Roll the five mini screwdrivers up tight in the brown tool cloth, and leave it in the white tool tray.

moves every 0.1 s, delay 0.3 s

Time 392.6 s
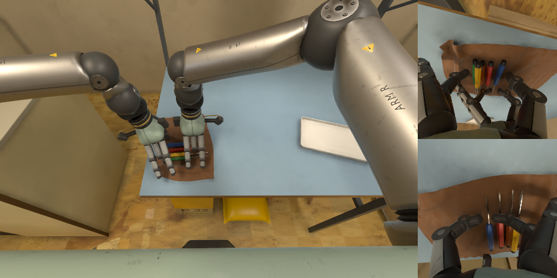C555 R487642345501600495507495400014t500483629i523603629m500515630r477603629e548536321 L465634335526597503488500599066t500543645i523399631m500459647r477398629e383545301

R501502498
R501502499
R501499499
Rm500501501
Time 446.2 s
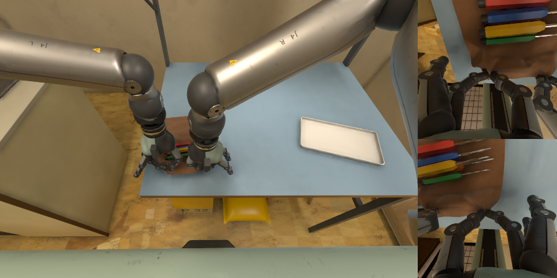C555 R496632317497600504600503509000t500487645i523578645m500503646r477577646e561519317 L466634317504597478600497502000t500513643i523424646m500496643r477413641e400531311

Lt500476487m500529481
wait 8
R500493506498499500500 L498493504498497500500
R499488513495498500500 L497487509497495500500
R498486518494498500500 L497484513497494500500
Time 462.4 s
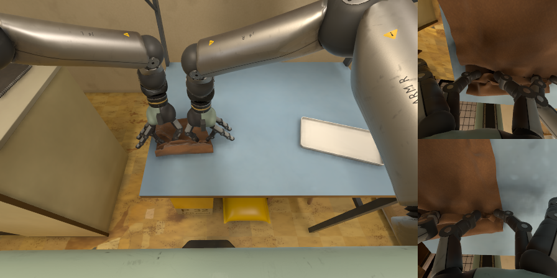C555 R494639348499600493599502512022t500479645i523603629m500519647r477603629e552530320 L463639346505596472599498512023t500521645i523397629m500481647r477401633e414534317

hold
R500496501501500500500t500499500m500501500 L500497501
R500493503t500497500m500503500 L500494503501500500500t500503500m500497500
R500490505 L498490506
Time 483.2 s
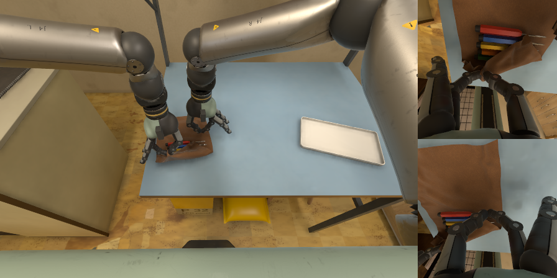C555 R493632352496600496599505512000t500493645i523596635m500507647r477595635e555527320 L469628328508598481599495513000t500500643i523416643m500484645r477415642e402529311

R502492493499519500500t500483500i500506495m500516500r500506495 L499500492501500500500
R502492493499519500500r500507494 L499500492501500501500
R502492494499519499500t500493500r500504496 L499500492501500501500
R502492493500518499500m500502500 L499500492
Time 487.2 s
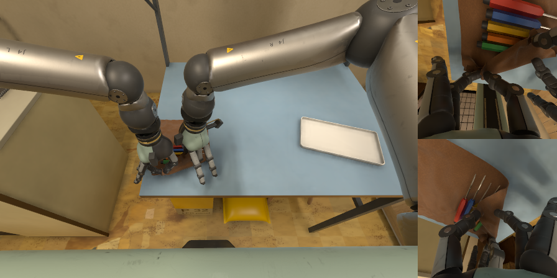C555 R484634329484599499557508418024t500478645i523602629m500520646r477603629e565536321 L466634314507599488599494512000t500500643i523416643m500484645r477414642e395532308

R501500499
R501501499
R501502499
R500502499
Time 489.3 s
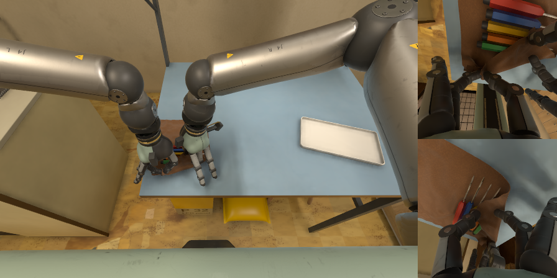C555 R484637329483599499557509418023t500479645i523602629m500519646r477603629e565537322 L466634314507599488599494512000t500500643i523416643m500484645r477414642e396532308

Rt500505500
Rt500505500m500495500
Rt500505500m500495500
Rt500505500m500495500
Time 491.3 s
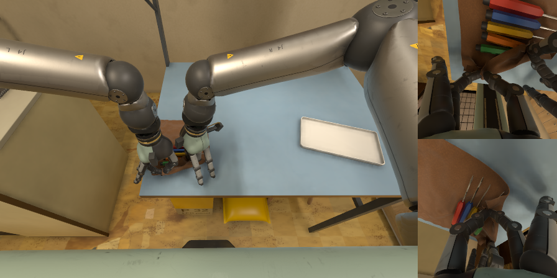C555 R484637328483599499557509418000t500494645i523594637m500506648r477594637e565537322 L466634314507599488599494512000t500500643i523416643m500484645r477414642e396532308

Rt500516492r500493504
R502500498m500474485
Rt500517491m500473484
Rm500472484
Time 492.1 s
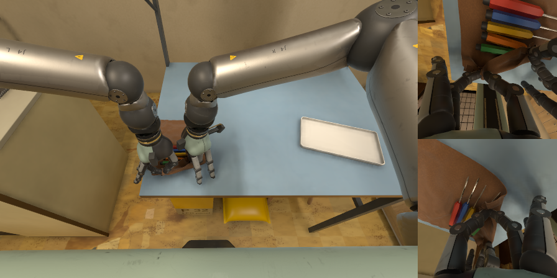C555 R486637327483599499557509418000t500495645i523586642m500506648r477580645e566538322 L466634314507599488599494512000t500500643i523416643m500484645r477414642e396532308

Rm500469481
Rt500520489m500468480
hold
Rm500467479
R501497498t500521488m500466478
R502494497t500522487m500465477
R502493497m500465476
R502492497m500464476
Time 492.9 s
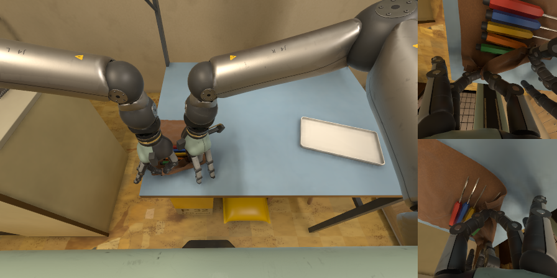C555 R486637327483599499557509418000t500495645i523587642m500506648r477578645e566538322 L466634314507599488599494512000t500500643i523416643m500484645r477414642e396532308

R502494498t500523486m500463475
Rt500524485m500462473
Rt500526483m500459469
R500499499
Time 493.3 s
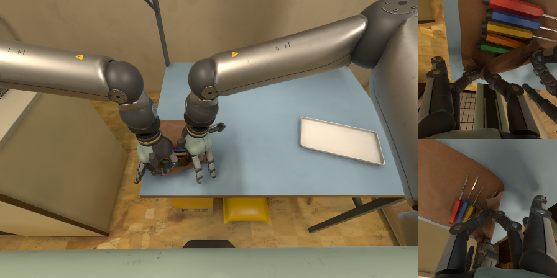C555 R486634326483599500557509418000t500495645i523587642m500506648r477578645e567536321 L466634314507599488599494512000t500500643i523416643m500484645r477414642e396532308

Rt500499500i500505496m500498498r500506497
Ri500510493r500514493
Ri500512491m500496498r500518490
Rt500517491i500509493m500472484r500511494
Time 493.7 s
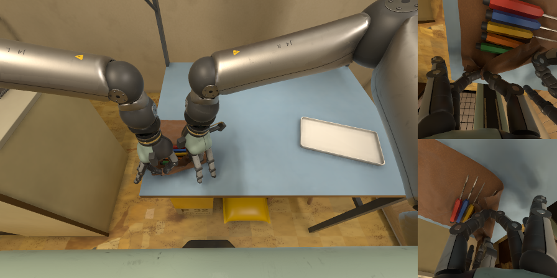C555 R486634326483599499557509418000t500496645i523587641m500506648r477578645e567536321 L466634314507599488599494512000t500500643i523416643m500484645r477414642e396532308

Ri500498501r500495503
Rt500510495i500491506m500483491r500493504
Rt500503498i500491506m500492496r500493504
Rt500500499i500501499m500496498r500495503
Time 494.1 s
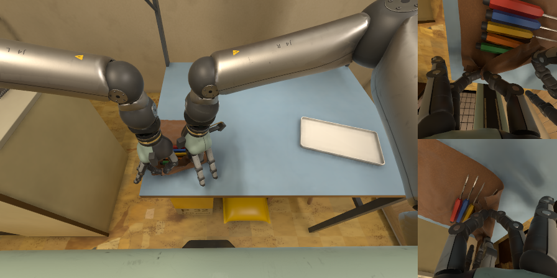C555 R486634326483599499557509418000t500494645i523595636m500506648r477593637e567536321 L466634314507599488599494512000t500500643i523416643m500484645r477414642e396532308

Ri500509494r500501500
Rt500502498i500512492m500494497r500504498
R501499499499500499500t500502498i500512492m500495497r500505497
R503498501494500495500t500496500m500501499r500507495
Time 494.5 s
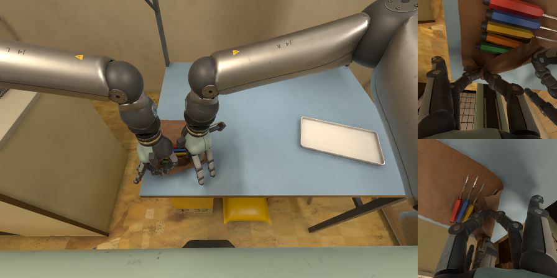C555 R486634326483599499557509418000t500493645i523583644m500507647r477586641e567536321 L466634314507599488599494512000t500500643i523416643m500484645r477414642e396532308

R504497503489500491500t500487500i500507494m500512500r500509494
R504496503486500490500t500482500i500507494m500517500r500511492
R504496502487500491500t500485500i500507494r500510492
R503499501490500493500
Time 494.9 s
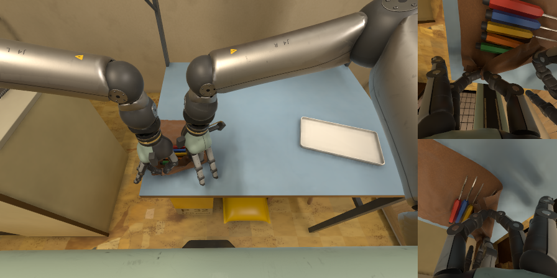C555 R486633326486599495557504418000t500492644i523594636m500507647r477590639e565535321 L466634314507599488599495512000t500500643i523416643m500484645r477414642e395532309

R502502500494500496500i500506494
R502505499t500499500i500504496m500501500
R502506499i500504496r500502498
R501506498
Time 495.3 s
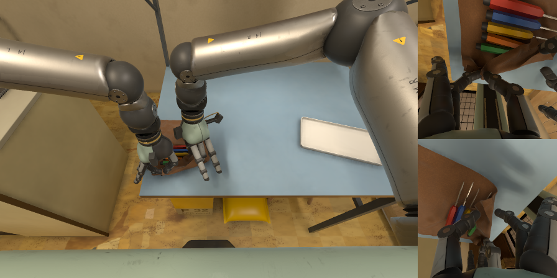C555 R488633327499597477556481419028t500476644i523599633m500522647r477601631e555535321 L466634314507599488599494512000t500500643i523416643m500484645r477414642e396532308

R501505499m500499500
R501503499t500501501
Rr500503497
hold
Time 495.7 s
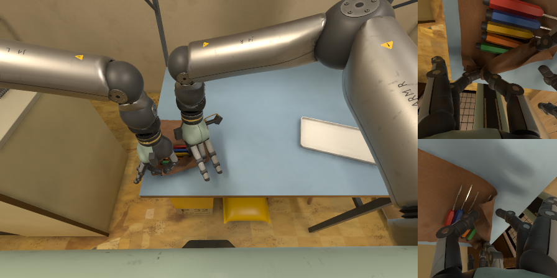C555 R489635327501597475556479420030t500475644i523599632m500523647r477601631e553537322 L466634314507599488599494512000t500500643i523416643m500484645r477414642e396532308

Rt500501500
R501499498
R503499495 L502500498
R505498493 L504501498
R506497491 L505501497
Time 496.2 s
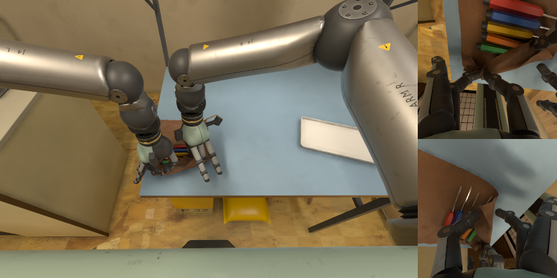C555 R489636327501597475556479420029t500476645i523599632m500522647r477601631e554537322 L466634314507599488599494512000t500500643i523416643m500484645r477414642e396532308

R506498491 L504501497
R506499490 L504501497
R506499489 L504501498
R506500490
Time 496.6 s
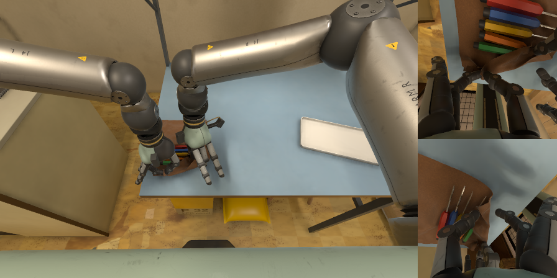C555 R490635324500597475556479420028t500476645i523599632m500522647r477601631e556537322 L467634314507599488599494512000t500500643i523416643m500484645r477414642e396532309

R507501490
R506502490
R505503491
R505502491
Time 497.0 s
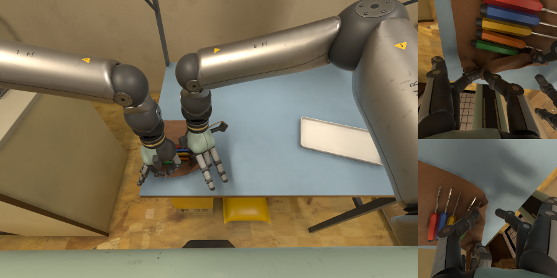C555 R493636320500597475556479420028t500476645i523599632m500522647r477601631e559537322 L468635313507599488599494512000t500500643i523416643m500484645r477414642e397533310

R506501491
R506501491
R506501492
hold
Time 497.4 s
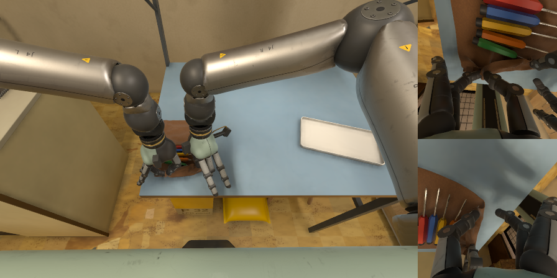C555 R494637317500597475556479420028t500476645i523599632m500522647r477601631e562538322 L468635313507599488599494512000t500500643i523416643m500484645r477414642e397533310

hold
R500500498
hold
hold
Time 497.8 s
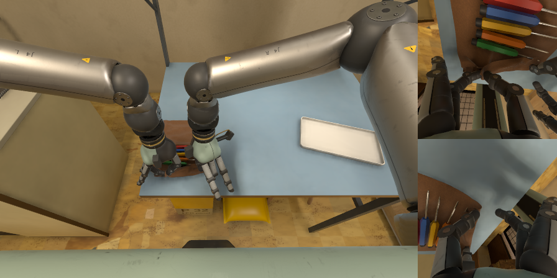C555 R496637314500597475556479420028t500477645i523599632m500522647r477601631e564539322 L468635313507599488599494512000t500500643i523416643m500484645r477414642e397533310

R501496499
R501493499
R501491499
R500492500
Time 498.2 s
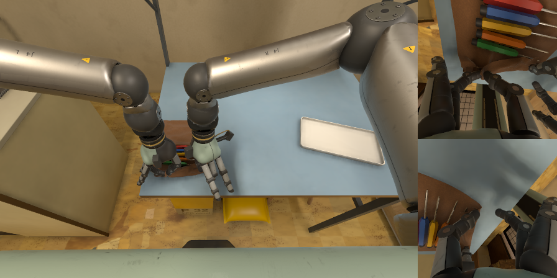C555 R496637314500597475556479420028t500477645i523599632m500522647r477601631e564539322 L468635313507599488599494512000t500500643i523416643m500484645r477414642e397533310

R500493503
R499495505
R498496506
R498497506
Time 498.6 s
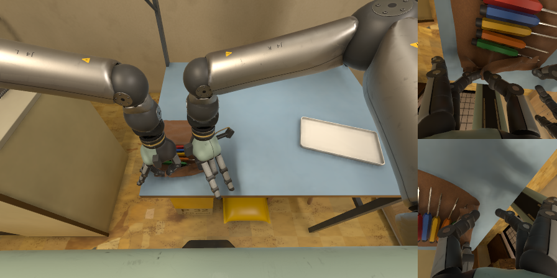C555 R496634314500597475556479420028t500477645i523599632m500522647r477601631e564537322 L468635313507599488599494512000t500500643i523416643m500484645r477414642e397533310

R500497504500501500500
hold
R501499499500500500500
hold
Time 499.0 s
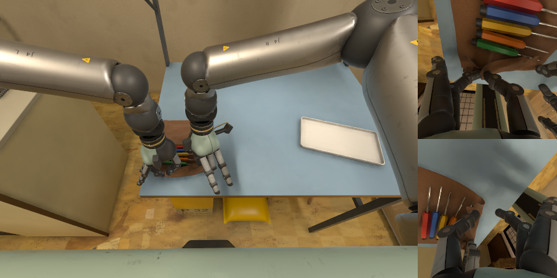C555 R495633317500597475556479420028t500477645i523599632m500522647r477601631e563536322 L468635313507599488599494512000t500500643i523416643m500484645r477414642e397533310

R500500499
R500503500
R501506500
R501507500
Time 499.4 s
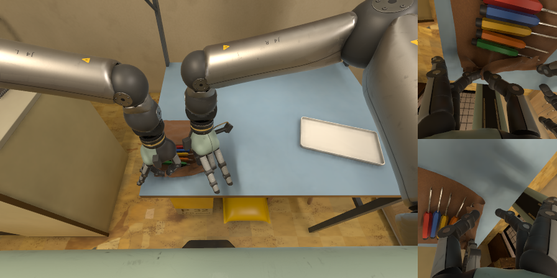C555 R495633317500597475556479420028t500477645i523599632m500522647r477601631e563536322 L468635313507599488599494512000t500500643i523416643m500484645r477414642e397533310

R500507499
R501505498
R501504496 L500499498
R502503495 L500500497501500501500
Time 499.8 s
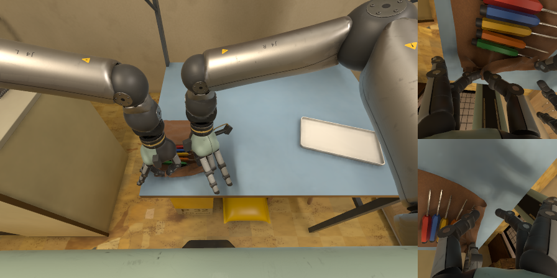C555 R495635318500597475555479420028t500477645i523599632m500522647r477601631e563537322 L468635313507599488599494512000t500500643i523416643m500484645r477414642e397533310

R503502494 L501501496
R504501492e503499500 L501502495
R504500491e501498499
R504499490 L500500497
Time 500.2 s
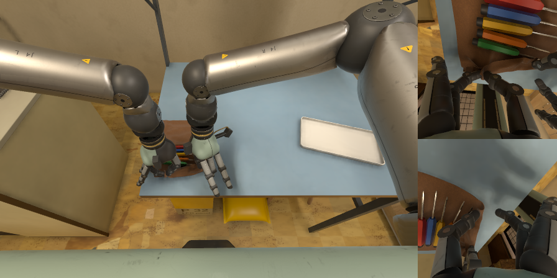C555 R496637316501597475556479420028t500477645i523599632m500522647r477601631e563539322 L468635313506599489599495512000t500500643i523416643m500484645r477414642e398533310

R505499490 L500500497
R505499490 L501500497
R505500490 L501501496
R504500491 L500501496
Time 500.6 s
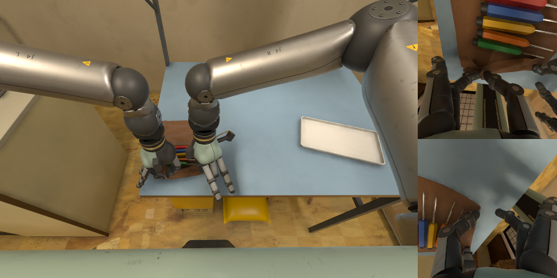C555 R497637313500597475556479420028t500477645i523599632m500522647r477601631e564538322 L468636312506599489599495512000t500500643i523416643m500484645r477414642e398533310

R504499490 L500501497
R505499490
R505499490
R505500490
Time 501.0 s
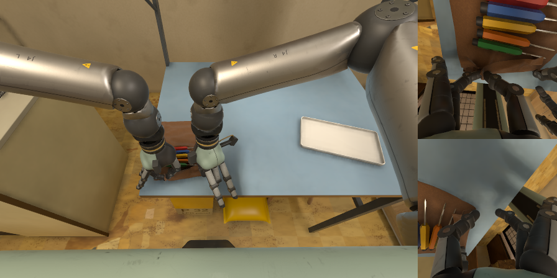C555 R499637309500597475555479419028t500477645i523599632m500522647r477601631e566538322 L468636311506599489599495512000t500500643i523416643m500484645r477414642e397533310

R504500491
R503499494
hold
hold
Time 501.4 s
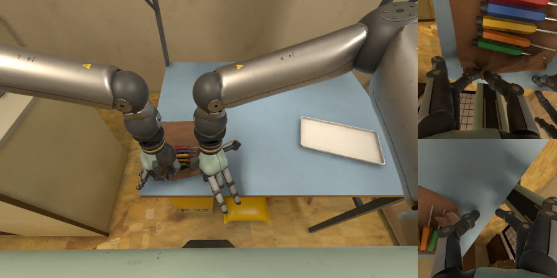C555 R501637305500597475555479420028t500477645i523599632m500522647r477601631e568539322 L468636311506599489599495512000t500500643i523416643m500484645r477414642e398534310

hold
R501494500502501501500 L501496499
R501488501504503502500 L502492500
R501486502504504502500 L502490501
R501488503504505502500 L502491501
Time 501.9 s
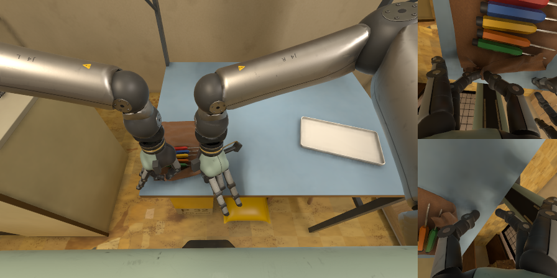C555 R501637304500597475556479420028t500477645i523599632m500522647r477601631e569539322 L468636311506599489599495512000t500500643i523416643m500484645r477414642e398534310

R499490506504506502500 L502491501499500500500
R496492510504507502500 L503491501
R494494513504508503500 L503491501
R494496514504508502500 L502491501
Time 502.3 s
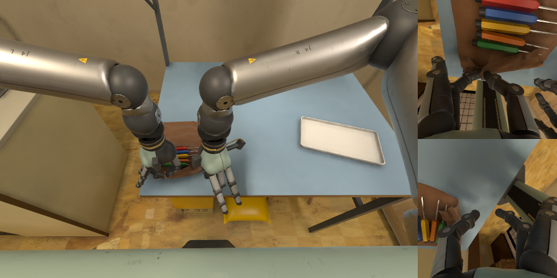C555 R501632305496598481551485415028t500477645i523599632m500522647r477601631e573536321 L468633311506599489599495512000t500500643i523416643m500484645r477414642e397532310

R493496515505508502500 L502491500
R492496515505508502500 L501491500
R493497514504508502500 L501494500
R494497514504508502500
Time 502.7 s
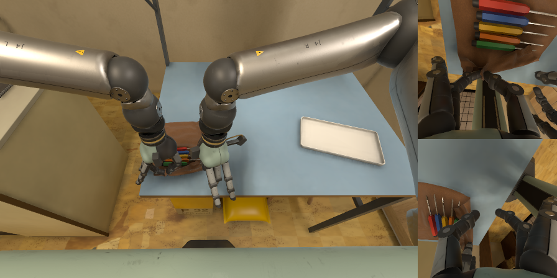C555 R499630311491599487542492409028t500477645i523599632m500522647r477601631e575535320 L469630312506599488599495512000t500500643i523416643m500484645r477414642e398530309

R496498509
hold
R500499498501500500500
hold
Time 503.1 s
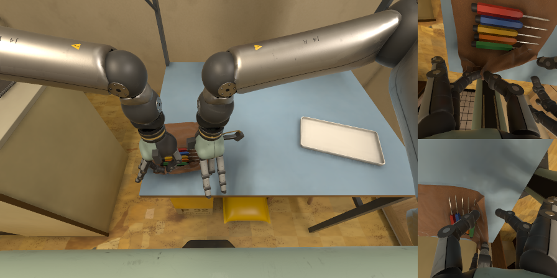C555 R496629318487599495530499405028t500477645i523599632m500522647r477601631e575535320 L470627312506599488599495512000t500500643i523416643m500484645r477414642e398528309

hold
R501501497495495498500 L501503498
R500502495489491496500 L501507498
R499503494487489495500 L501508498
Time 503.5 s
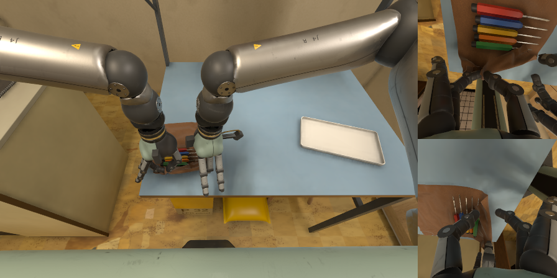C555 R495628319487599496529500404028t500477645i523599632m500522647r477601631e574535320 L470627312506599488599495512000t500500643i523416643m500484645r477414642e398528309

R499502494488489496500e478499502 L501508498501500499500
R500501495492494497500 L502508497
L502507497
R501500499500500500500 L502507497501500500500
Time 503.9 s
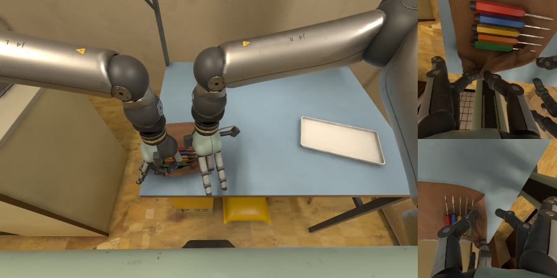C555 R495629317493598482539486409028t500477645i523599632m500522647r477601631e570535321 L470630312506599488599495512000t500500643i523416643m500484645r477414642e398530310

L502507497502500500500
R501499499 L502507497502500500500
L502507498502500501500e506501504
L501504498
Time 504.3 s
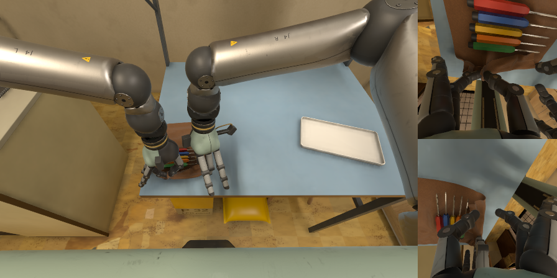C555 R495630316497597475544479413028t500477645i523599632m500522647r477601631e566535321 L470633311507599489599494512000t500500643i523416643m500484645r477414642e399532311

L501501499501500500500
hold
hold
R500505499502500501500
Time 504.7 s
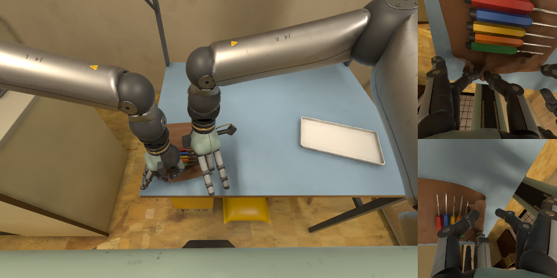C555 R495630316497597475544479413028t500477645i523599632m500522647r477601631e566535321 L471637311506599492599495512000t500500643i523416643m500484645r477414642e400533312

R500510498505500502500
R500511497506500503500 L501499499
R500511497505499503500
R500509498504500502500
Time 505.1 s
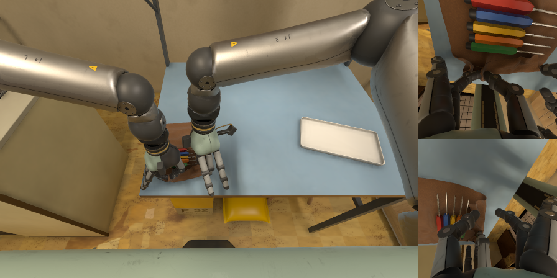C555 R495631316496597476544480412028t500477645i523599632m500522647r477601631e567535321 L471637311507599492599494512000t500500643i523416643m500484645r477414642e400534312

R500507499
R500505499501500501500
R500504498
R501502499
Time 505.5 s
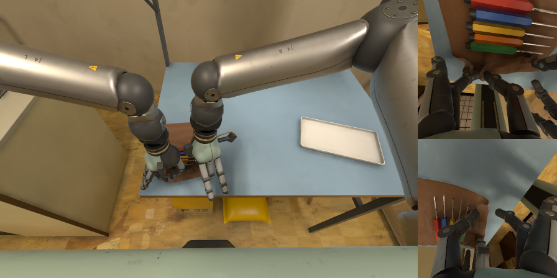C555 R494636315493598484545488411028t500477645i523599632m500522647r477601631e568538322 L471637311507599492599494512000t500500643i523416643m500484645r477414642e400534312

R501501499
hold
hold
hold
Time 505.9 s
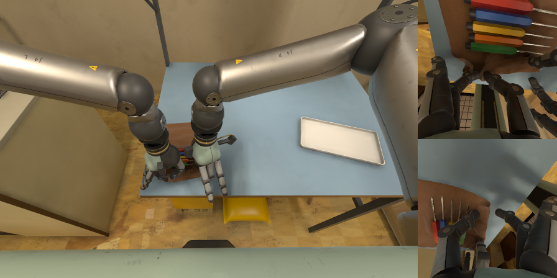C555 R494638315492598484545489411028t500477645i523599632m500522647r477601631e569539322 L471637311507599492599494512000t500500643i523416643m500484645r477414642e400534311

hold
R501500499
hold
R500501499
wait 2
R501500499
hold
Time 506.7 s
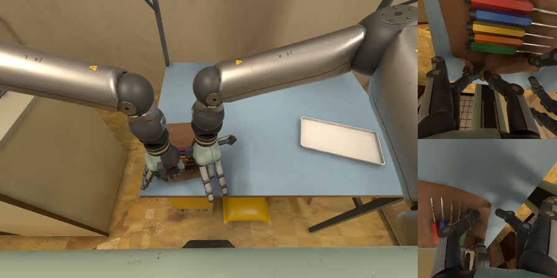C555 R494638315492598484545490411028t500477645i523599632m500522647r477601631e569540322 L471637311507599492599494512000t500500643i523416643m500484645r477414642e400534312

hold
R501500498
R502500495t500499500
R504500492
R505500491
R505500491
R505500491
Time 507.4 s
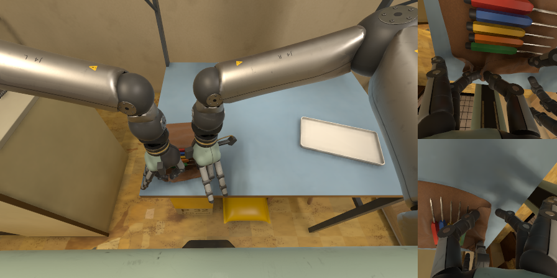C555 R495639315492598485545490411028t500477645i523599632m500522647r477601631e569540322 L471637311507599492599494512000t500500643i523416643m500484645r477414642e400534312

R505499491t500501500
R505499491
R504500492
R502500495t500501500
